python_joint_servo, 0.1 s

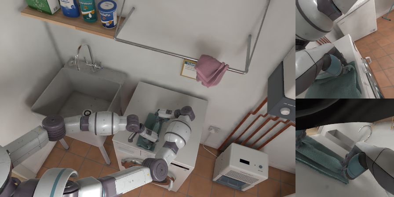R joints 47 50 -10 47 104 -95 -97, 653 -610 894, 11 33 -94, 30 89 35, 0, tips 23 40 153, 34 58 154, 6 58 153. L joints 79 -23 -93 59 77 -47 -16, 465 -556 897, 0 -2 -100, 9 100 -2, 0, tips 22 -51 154, 31 -71 155, 6 -70 154. Torso joints 538. Camera -98 -508 2265, 56 -1 -83, 3 -100 4
right.servo_j([0.825, 0.874, -0.179, 0.813, 1.811, -1.651, -1.688])
right.gripper.move(0.000)
right.move_thumb(0.023, 0.040, 0.153)
right.move_index(0.034, 0.058, 0.154)
right.move_middle(0.006, 0.058, 0.153)
left.servo_j([1.386, -0.396, -1.622, 1.038, 1.343, -0.826, -0.273])
left.gripper.move(0.000)
left.move_thumb(0.022, -0.051, 0.154)
left.move_index(0.031, -0.071, 0.155)
left.move_middle(0.006, -0.070, 0.154)
torso.move(0.538)

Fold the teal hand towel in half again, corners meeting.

right.servo_j([0.826, 0.873, -0.179, 0.812, 1.811, -1.651, -1.690])
right.move_thumb(0.022, 0.045, 0.151)
right.move_index(0.030, 0.065, 0.154)
right.move_middle(0.006, 0.068, 0.154)
left.move_thumb(0.022, -0.052, 0.151)
left.move_index(0.030, -0.071, 0.153)
left.move_middle(0.006, -0.076, 0.154)
